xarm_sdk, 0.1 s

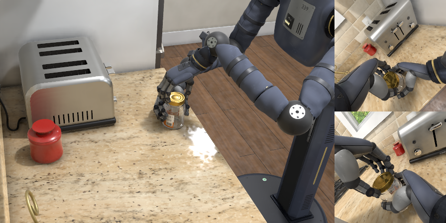R 548 55 53, 7 93 -37, 100 -7 1, 56, tips 16 10 124, 22 80 125, 5 82 125, -12 85 122, -27 83 109. L 542 37 109, 0 -2 -100, -97 24 0, 51, tips 15 -16 124, 22 -80 125, 4 -83 126, -13 -78 122, -28 -75 109. Camera 1002 1109 882, -30 -75 -58, -94 33 6
right.set_servo_cartesian([548.0, 55.2, 53.1, 178.6, -68.4, 87.2])
right.set_gripper_position(496)
right.move_thumb(15.7, 10.1, 124.0)
right.move_index(21.7, 80.0, 125.2)
right.move_middle(4.6, 82.4, 125.2)
right.move_ring(-12.0, 84.6, 121.5)
right.move_little(-26.6, 82.9, 109.0)
left.set_servo_cartesian([542.3, 36.7, 109.1, -179.9, -1.0, -103.9])
left.set_gripper_position(449)
left.move_thumb(15.4, -15.7, 124.2)
left.move_index(21.9, -79.6, 125.5)
left.move_middle(4.5, -83.2, 125.5)
left.move_ring(-12.7, -77.8, 121.6)
left.move_little(-27.8, -74.7, 109.0)

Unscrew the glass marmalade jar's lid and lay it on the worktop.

right.set_servo_cartesian([548.5, 53.4, 50.0, 180.4, -68.5, 85.5])
right.set_gripper_position(363)
right.move_thumb(16.5, 56.3, 111.0)
right.move_index(19.8, 54.1, 119.3)
right.move_middle(4.4, 66.4, 121.4)
right.move_ring(-12.2, 78.5, 121.2)
right.move_little(-26.5, 78.9, 110.0)
left.set_servo_cartesian([543.9, 37.0, 108.0, -180.0, -0.3, -82.8])
left.set_gripper_position(321)
left.move_thumb(17.4, -52.7, 113.2)
left.move_index(20.9, -57.6, 121.5)
left.move_middle(4.5, -66.2, 122.5)
left.move_ring(-11.7, -71.8, 120.6)
left.move_little(-27.7, -74.1, 109.0)
